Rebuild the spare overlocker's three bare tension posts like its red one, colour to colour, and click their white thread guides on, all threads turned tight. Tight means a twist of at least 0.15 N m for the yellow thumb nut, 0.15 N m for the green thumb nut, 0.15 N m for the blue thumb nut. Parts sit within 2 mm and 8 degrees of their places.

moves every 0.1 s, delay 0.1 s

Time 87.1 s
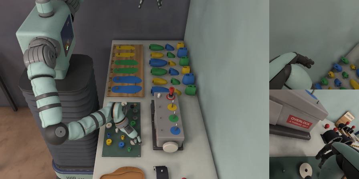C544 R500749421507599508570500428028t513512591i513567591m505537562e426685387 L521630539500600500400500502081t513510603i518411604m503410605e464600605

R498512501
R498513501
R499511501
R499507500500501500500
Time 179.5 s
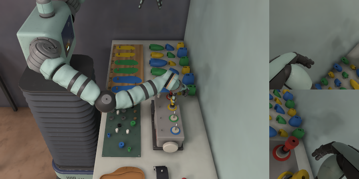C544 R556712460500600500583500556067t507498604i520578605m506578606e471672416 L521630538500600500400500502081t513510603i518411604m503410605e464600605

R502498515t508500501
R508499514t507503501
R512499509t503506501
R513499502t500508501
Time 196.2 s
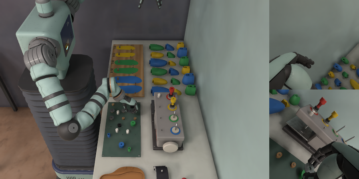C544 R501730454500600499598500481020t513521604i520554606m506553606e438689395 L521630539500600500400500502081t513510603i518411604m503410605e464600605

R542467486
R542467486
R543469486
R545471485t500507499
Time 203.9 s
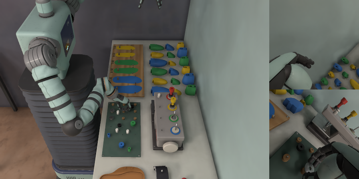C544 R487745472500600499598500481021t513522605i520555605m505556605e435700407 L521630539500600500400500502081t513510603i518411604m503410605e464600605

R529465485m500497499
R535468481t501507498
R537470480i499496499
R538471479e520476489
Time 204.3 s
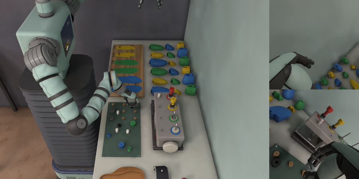C544 R501730464500600499598500481019t513524604i521555605m505556605e444692403 L521630539500600500400500502081t513510603i518411604m503410605e464600605

R537472480e520475490
R537472480
R538473480
R539473479
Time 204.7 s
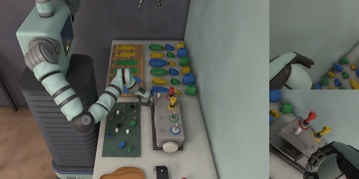C544 R518718455499600499598500481019t513524604i520555605m505556605e452682400 L521630539500600500400500502081t513510603i518411604m503410605e464600605

R540476478
R540480478
R541486478
R541491478
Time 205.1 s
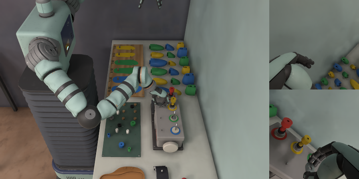C544 R537709445499600499598501481019t513524604i520555605m505556605e459674401 L521630539500600500400500502081t513510603i518411604m503410605e464600605

R532496482
R522499488
R511500494
R502500498500500499500
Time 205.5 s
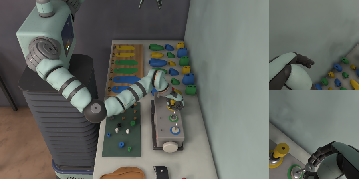C544 R550708438499600499598501481019t513524604i520555605m505556605e464671404 L521630539500600500400500502081t513510603i518411604m503410605e464600605

hold
hold
hold
hold
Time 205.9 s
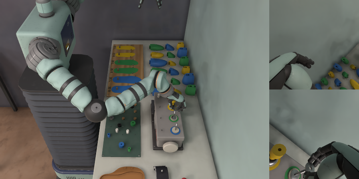C544 R550708438500600500598500481019t513524604i520555605m505556605e463672404 L521630539500600500400500502081t513510603i518411604m503410605e464600605

hold
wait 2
R498504501
R498509501
R498508501
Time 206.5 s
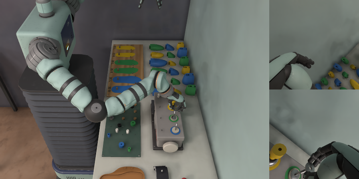C544 R550710438500600499598500481019t513524604i520555605m505556605e463673404 L521630539500600500400500502081t513510603i518411604m503410605e464600605

R499504501
R499504500
R499505500
R499508501
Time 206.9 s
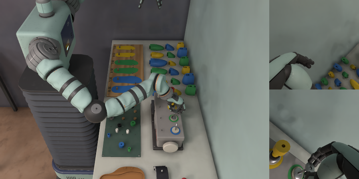C544 R550713438500600499598500481019t513524604i520555605m505556605e463674404 L521630539500600500400500502081t513510603i518411604m503410605e464600605

R499512501
R499514500
R498514500
R499512500
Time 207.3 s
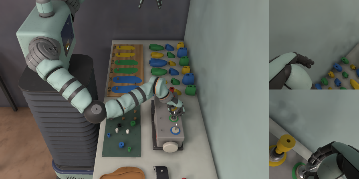C544 R550719438500600500598500481019t513524604i520555605m505556605e462676406 L521630539500600500400500502081t513510603i518411604m503410605e464600605

R499509500
R498504500
hold
R499499500
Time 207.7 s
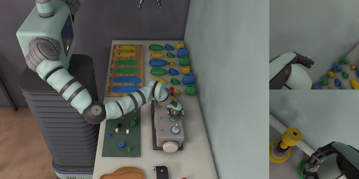C544 R550723438500600500598500481019t513524604i520555605m505556605e461678406 L521630539500600500400500502081t513510603i518411604m503410605e464600605

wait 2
Rt501505499i500497499
R499499500t500502500i500499500m500499500
Rt500499500i500501500m500501500
Rt500499500i500502500m500502500
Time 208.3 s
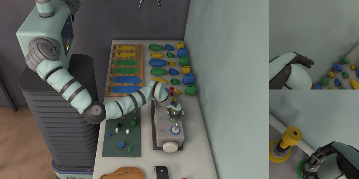C544 R550724438500600500598500481020t513523604i521555605m505556605e461678406 L521630539500600500400500502081t513510603i518411604m503410605e464600605

Rt500498500i500502500m500502500
R499498500t500498500i500503500m500503500
R499496500t500495500i500506500m500505500
R499492500t500495500
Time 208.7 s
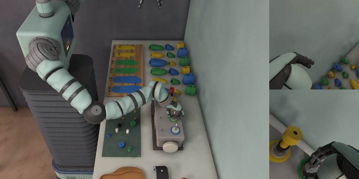C544 R550723438500600500598500481025t513521604i521558605m506559605e461678406 L521630539500600500400500502081t513510603i518411604m503410605e464600605

R498483501i499504500
R498472501
R496460503e506483493
R492455507500501500500
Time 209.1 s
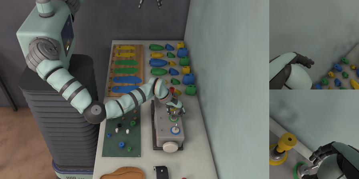C544 R550714439500600500598500481033t513517604i520562605m506563605e463673404 L521630539500600500400500502081t513510603i518411604m503410605e464600605

R478474517500502500500
R465498528500504500500
R460515532500505501500
R460524532500505501500
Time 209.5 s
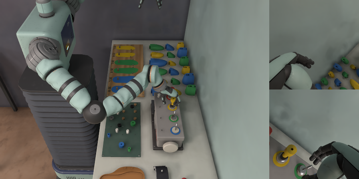C544 R539707447501600499597499477033t513517604i520563605m506563605e461676403 L521630539500600500400500502081t513510603i518411604m503410605e464600605

R461527531500506500500
R462528531500506501500
R462528531500506501500
R462527531500506500500
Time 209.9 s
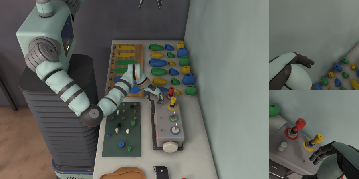C544 R522720461500600499595500468033t513517604i520563605m506563605e456688410 L521630539500600500400500502081t513510603i518411604m503410605e464600605

R462527530500506500500
R463528529500505500500e485525522
R465531528500505500500e485522521
R468534525500504501500e485520520
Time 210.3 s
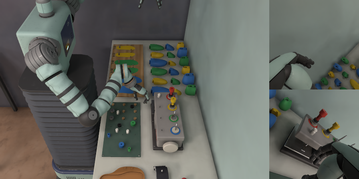C544 R506733474501600499592499460033t513517604i520563605m506563605e449699419 L521630539500600500400500502081t513510603i518411604m503410605e464600605

R478531517501503501500e489513514
R488524509e494506507
R494513503500500500500e498502503
hold
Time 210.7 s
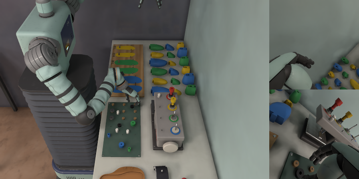C544 R498745481500600500590500456033t513517604i520563605m506563605e445703424 L521630539500600500400500502081t513510603i518411604m503410605e464600605

hold
hold
hold
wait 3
R500511500t500506500i500495500m500495500
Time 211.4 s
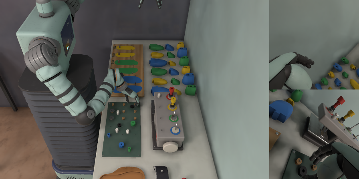C544 R498746481500600499590500457033t513517604i520563605m506563605e445703423 L521630539500600500400500502081t513510603i518411604m503410605e464600605

R499521500
R499515499i500495500m500495500
Rt500504500i500495500m500495500
R499499500t500504500i500495500m500495500
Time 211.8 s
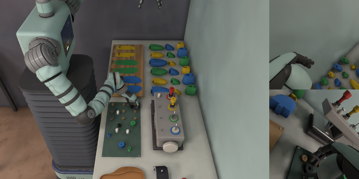C544 R498752481500600499590500457023t513522604i520558605m506558605e445703424 L521630539500600500400500502081t513510603i518411604m503410605e464600605

Rt500504500i500495500m500495500
Rt500504500i500494500m500495500
R499497500t500499500i500496500m500495500
R499488500t500502499i500498499m500499499
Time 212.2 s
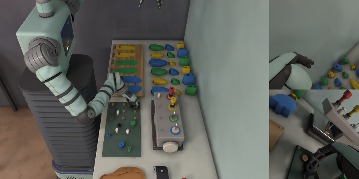C544 R498752481500600499590500457016t513524605i520553606m506552606e445703424 L521630539500600500400500502081t513510603i518411604m503410605e464600605

R499477499t501507498i500498499m500499499e502498499
R503465496t501507498m500500499e503497498
R508457493e504497499
R516458486i499497499m500498499e509493496
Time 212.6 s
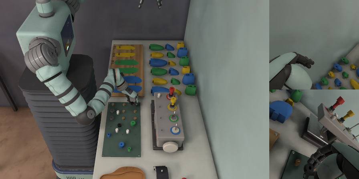C544 R499740480500600500590500457015t513525604i520553606m506552605e446702423 L521630539500600500400500502081t513510603i518411604m503410605e464600605

R524462479t500505499e513488491
R529467475i499496499e516483487
R532471473t500504499i500497499e517480485
R534474471e517478484
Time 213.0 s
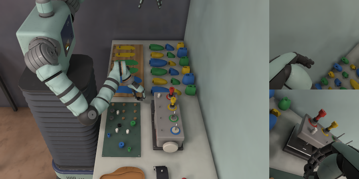C544 R510725471500600500590500457015t513525604i520552606m506552605e452695417 L521630539500600500400500502081t513510603i518411604m503410605e464600605

R534475471e516477485
R533475471e515477486
R534475471
R535479471
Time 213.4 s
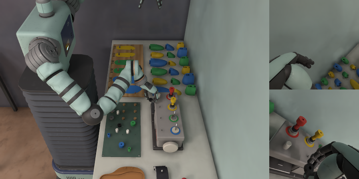C544 R526715458499600500590500457015t513525604i521552605m506552605e459685411 L521630539500600500400500502081t513510603i518411604m503410605e464600605

R536483470
R536487469t501505499
R535492470t501506499i499497499
R528497476
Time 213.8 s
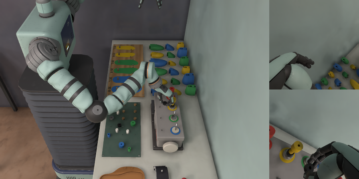C544 R542708444499600500590501457015t513525604i521552605m506552605e464677409 L521630539500600500400500502081t513510603i518411604m503410605e464600605

R519500483
R509500491
Rt501505499
Rt501504499
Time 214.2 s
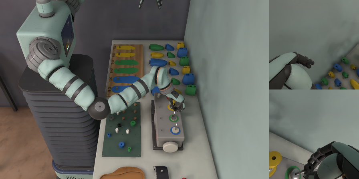C544 R550708438500600500590500457015t513525604i520553605m506552605e465675409 L521630539500600500400500502081t513510603i518411604m503410605e464600605

hold
R499499500
Rm500499500
R499500500
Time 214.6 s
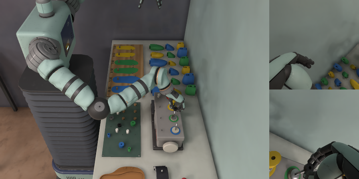C544 R550708438500600500590500457015t513525604i520552605m506552605e465675409 L521630539500600500400500502081t513510603i518411604m503410605e464600605

R498503500
R498505500
R498504500
R499504500
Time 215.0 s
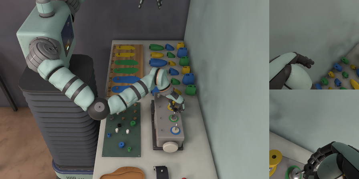C544 R550710438500600499590500457015t513525604i520552605m506552605e465676409 L521630539500600500400500502081t513510603i518411604m503410605e464600605

R499504500
R499508500
R499514500
R499517500
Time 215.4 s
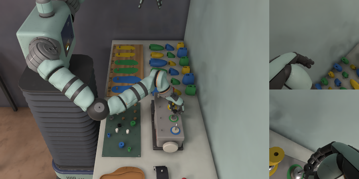C544 R550714438500600500590500456015t513525604i520552605m506552605e464677410 L521630539500600500400500502081t513510603i518411604m503410605e464600605

R498517500
R498513500
Rt500502500
R499500500
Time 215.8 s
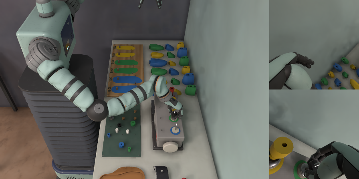C544 R550721438500600499590500457009t514528603i520550604m506551605e463679411 L521630539500600500400500502081t513510603i518411604m503410605e464600605

Rt499501501i500498501m500496500
Rt499502501
Rt499503501i500497501m500496501
Rt500505500i500495500m500495500
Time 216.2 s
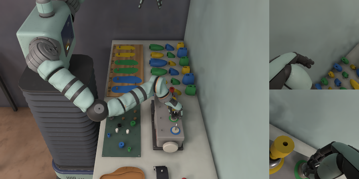C544 R550721438500600500590500457006t513529605i520548605m506548605e463679411 L521630539500600500400500502081t513510603i518411604m503410605e464600605

Rt500498500i500502500m500504500
Rt501491499i500511499m500510500
R499499500t501487498i501516498m500514500
Rt500490499i500512499
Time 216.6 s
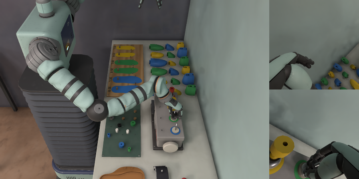C544 R550721438500600500590500457015t513525605i520553605m506552605e463679411 L521630539500600500400500502081t513510603i518411604m503410605e464600605

Rt500495500i500504500
Rt500499501
R499497500
R499496500t500501500
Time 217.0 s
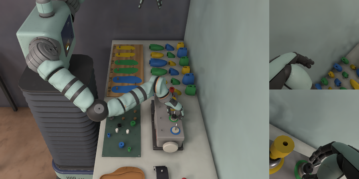C544 R550721438500600500590500457029t513518604i520560605m506560605e463679411 L521630539500600500400500502081t513510603i518411604m503410605e464600605

R499493500
R499485501e504492498
R498476500
R492469497500499500500
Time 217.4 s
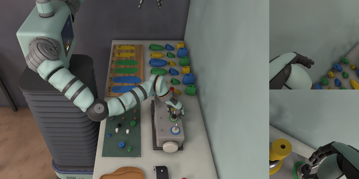C544 R550717438500600499590500456028t513519604i520560605m506560605e464677409 L521630539500600500400500502081t513510603i518411604m503410605e464600605

R485469493500497500500
R472486486500493500500
R461505480500490500500
R457516477500488501500
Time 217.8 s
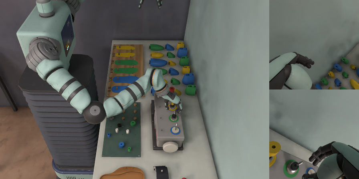C544 R541709434501600499593499463028t513519604i520560605m506560605e455676398 L521630539500600500400500502081t513510603i518411604m503410605e464600605

R457520477500486501500
R458521478500484501500
R458522479500483501500
R458522479500484500500
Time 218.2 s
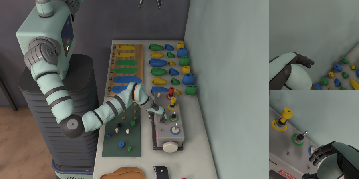C544 R523718424500600499599500485028t513519604i520560605m506560605e435676384 L521630538500600500400500502081t513510603i518411604m503410605e464600605

R458522480500484500500
R460524480500484501500
R462527481501485501500
R467532483501487500500
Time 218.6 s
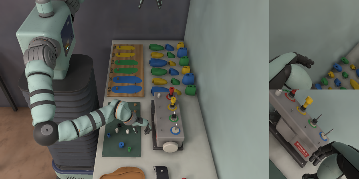C544 R505729415500600499600500510028t513519604i520560605m506560605e417670375 L521630539500600500400500502081t513510603i518411604m503410605e464600605

R473535486500489500500
R483531492500493501500
R492523497500496501500
R497512500
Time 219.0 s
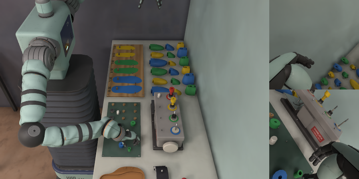C544 R495743409500600500597500523028t513519604i520560605m506560605e411671375 L521630538500600500400500502081t513510603i518411604m503410605e464600605

hold
hold
hold
hold
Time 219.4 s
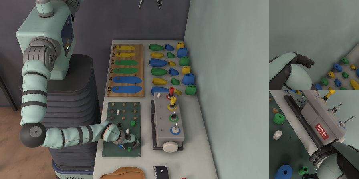C544 R495745409500600500597500524028t513519604i520560605m506560605e412671376 L521630539500600500400500502081t513510603i518411604m503410605e464600605

hold
R499498502
hold
hold
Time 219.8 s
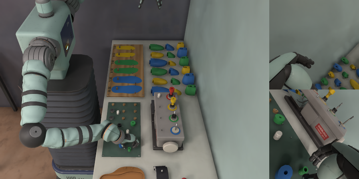C544 R495745410500600500597500524028t513519604i520560605m506560605e412671376 L521630538500600500400500502081t513510603i518411604m503410605e464600605

hold
R499508501t500504500i500496500m500495500
R499516501
R499511500t500504500i500496500m500495500
R500503500t500504500i500496500m500495500
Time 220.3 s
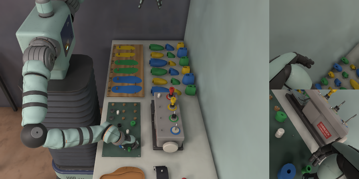C544 R495750410499600500597501524022t513522604i520557605m506556605e412674377 L521630539500600500400500502081t513510603i518411604m503410605e464600605

Rt500504500i500496500m500495500
Ri500496500m500495500
Rt500504500i500496500m500495500
R499496501t500504500i500496500m500495500
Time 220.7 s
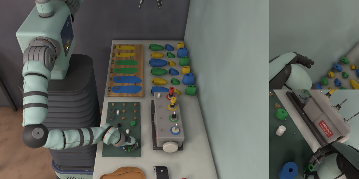C544 R495750410499600500597501524013t513526604i520552605m506550605e412675377 L521630539500600500400500502081t513510603i518411604m503410605e464600605

R499487501t500504500i500495500m500494500
R501476502t500499500i500495500m500499500
R510466506t500504499i499499500m499498499
R520460512t500507498i499499499m499498498
